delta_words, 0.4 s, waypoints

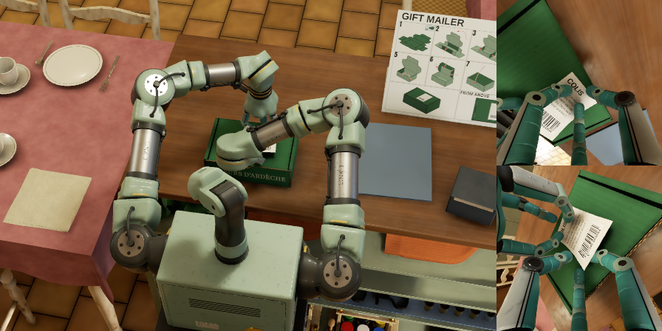R -37 1453 1191, 13 74 66, -13 67 -73, 26, tips 0 -21 147, 19 11 147, -18 10 147. L 2 1457 1271, 2 100 8, 18 -9 98, 26, tips 0 21 147, 19 -10 147, -18 -11 147. Base. Camera 1555, -2 79 61, 100 3 0

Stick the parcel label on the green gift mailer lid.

R left 5 up 10 near 29 open 1t500500500i500500500m500500500 L right 0 tipaway 0 close 1t500500500i499500500m500500500 B500500500
